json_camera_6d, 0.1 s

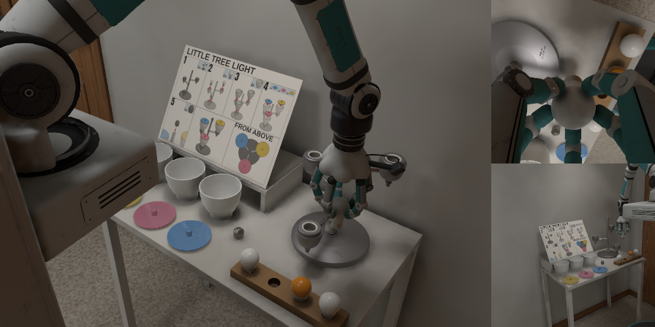R 196 88 989, 0 83 55, -97 13 -20, 38, tips 0 -27 147, 26 -9 146, 16 22 146, -16 22 146, -26 -9 146. Base. Camera 845, 0 -83 -55
{"arm": {"position": [0.196, 0.088, 0.989], "rotation": [0.241, 0.537, -0.808, -0.970, 0.132, -0.202], "gripper": 0.038, "thumb": [0.000, -0.027, 0.147], "index": [0.026, -0.009, 0.146], "middle": [0.016, 0.022, 0.146], "ring": [-0.016, 0.022, 0.146], "little": [-0.026, -0.009, 0.146]}, "base": [0.000, 0.000, 0.000]}

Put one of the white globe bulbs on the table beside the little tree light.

{"arm": {"position": [0.196, 0.092, 0.993], "rotation": [0.241, 0.537, -0.808, -0.970, 0.132, -0.202], "gripper": 0.024, "thumb": [0.000, -0.018, 0.143], "index": [0.015, -0.005, 0.141], "middle": [0.009, 0.012, 0.141], "ring": [-0.009, 0.012, 0.141], "little": [-0.016, -0.005, 0.141]}, "base": [0.000, 0.000, 0.000]}
